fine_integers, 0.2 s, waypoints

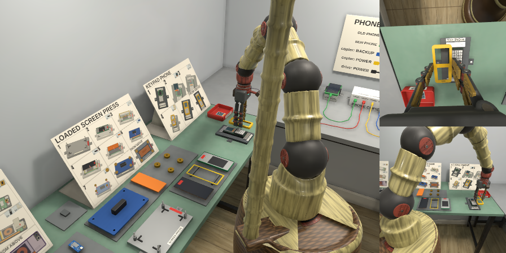R 660 -144 919, 0 -1 -100, -64 77 0, 50. Base. Camera -558 570 1749, 80 -29 -53, -34 -94 0
65957,-14407,91931,10668,-29526,77,5026,0,0,0

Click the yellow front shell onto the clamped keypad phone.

64350,-10852,91091,10659,-29496,-71,4129,4,-7,0
